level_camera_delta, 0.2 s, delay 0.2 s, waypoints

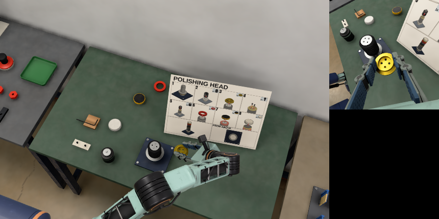R 76 1457 604, -54 70 47, 65 0 76, 42. Base. Camera 1614, 0 88 48, 100 0 0

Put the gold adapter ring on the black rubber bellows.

R440490520500466501492 B500500500
